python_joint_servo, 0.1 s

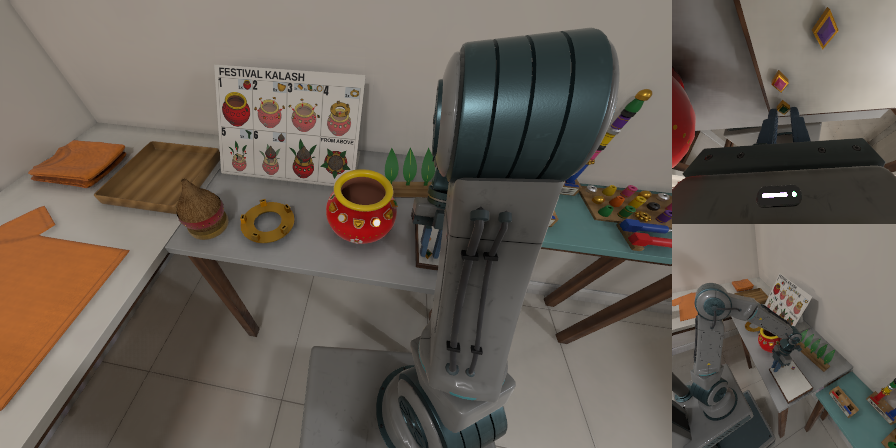R joints -26 17 -38 121 8 71 -12, 365 -39 36, -42 5 -91, -11 -99 0, 18. Torso joints 311. Base. Camera 0 155 557, 64 4 -77, 6 -100 0
arm.servo_j([-0.454, 0.301, -0.665, 2.117, 0.144, 1.231, -0.201])
arm.gripper.move(0.018)
torso.move(0.311)
base.move(0.000, 0.000, 0.000)

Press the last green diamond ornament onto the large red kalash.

arm.servo_j([-0.454, 0.301, -0.665, 2.113, 0.144, 1.235, -0.201])
arm.gripper.move(0.012)
